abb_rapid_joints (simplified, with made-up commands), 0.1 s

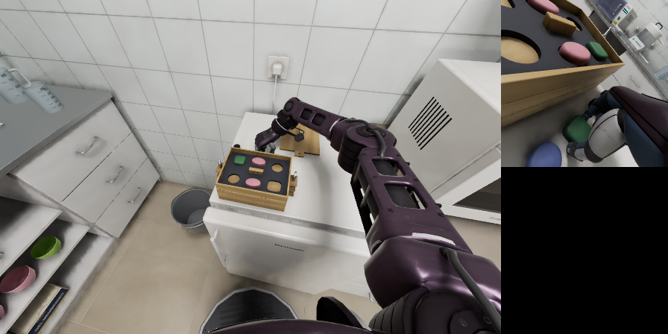R joints 79 29 -94 46 127 -70 -85, 585 -144 15, 0 0 -100, -3 100 0, 20, tips 13 15 105, 13 60 105, 5 36 60, -8 34 53, -18 33 48. Torso joints 647. Base. Camera 128 -15 514, 63 -11 -77, -17 -99 0
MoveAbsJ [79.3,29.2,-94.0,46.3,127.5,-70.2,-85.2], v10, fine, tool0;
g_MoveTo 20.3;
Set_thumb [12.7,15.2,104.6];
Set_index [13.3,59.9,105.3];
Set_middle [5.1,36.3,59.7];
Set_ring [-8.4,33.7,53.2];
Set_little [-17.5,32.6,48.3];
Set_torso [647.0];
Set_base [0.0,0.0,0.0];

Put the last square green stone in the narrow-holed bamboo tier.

MoveAbsJ [81.8,30.8,-93.6,49.7,126.9,-71.2,-82.2], v150, fine, tool0;
g_MoveTo 4.8;
Set_thumb [13.7,28.2,102.2];
Set_index [14.2,47.9,102.7];
Set_middle [5.1,36.3,57.6];
Set_ring [-8.4,33.7,51.2];
Set_little [-16.6,32.5,46.5];
Set_base [0.2,0.0,0.0];
